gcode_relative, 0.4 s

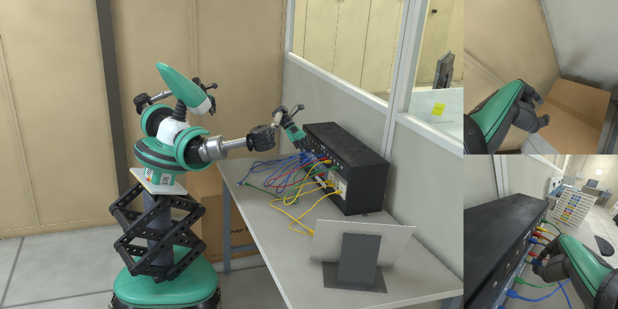R 614 -350 953, 40 -22 -89, -28 -95 12, 1, tips 18 36 124, 16 58 124, 6 45 63, -10 43 55, -22 42 50. L 490 345 962, 14 -17 -98, -76 -65 0, 14, tips 15 -27 124, 15 -68 126, 6 -43 74, -10 -40 66, -21 -39 59. Base. Camera -694 -1768 1776, 48 77 -41, 85 -53 0

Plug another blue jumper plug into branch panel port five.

T1 G91 G1 X12.2 Y-2.2 Z0.6 A6.1 B4.8 C0.2 S0.0
T2 G91 G1 X0.0 Y0.0 Z0.0 A0.0 B0.0 C0.0 S13.9
